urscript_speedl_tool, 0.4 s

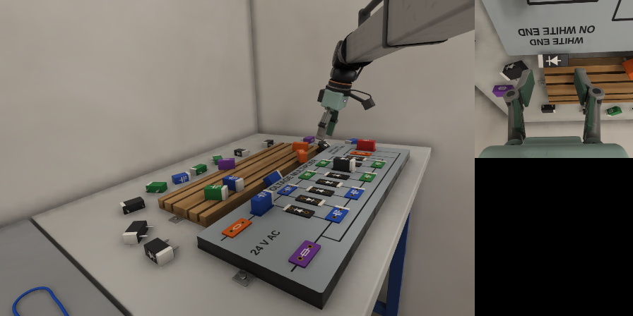R 255 192 797, -21 96 17, -64 0 -77, 56. Base. Camera 256, -3 30 95, 100 9 0

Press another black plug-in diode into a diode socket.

speedl(in_tool([0.007, 0.000, 0.059, 0.01, 0.00, 0.02]), a=5)
rq_move(107)
set_base([0.000, 0.000, 0.000])
